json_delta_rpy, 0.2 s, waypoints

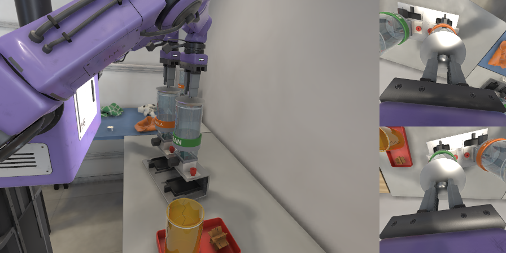R 421 133 401, 0 0 -100, -28 96 0, 23. L 370 310 400, 0 0 -100, -28 96 0, 24. Base. Camera 253 -525 538, 24 90 -36, 97 -22 8

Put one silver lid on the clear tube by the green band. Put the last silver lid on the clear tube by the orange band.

{"right": {"position": {"x": 0.2, "y": 0.2, "z": -9.2}, "rotation": {"roll": -0.2, "pitch": 0.1, "yaw": -0.1}, "grip": 0.00}, "left": {"position": {"x": 0.1, "y": 0.2, "z": -8.2}, "rotation": {"roll": -0.1, "pitch": 0.1, "yaw": 0.2}, "grip": 0.00}, "base": {"forward": -0.5, "left": 0.0, "turn_left": 0.0}}
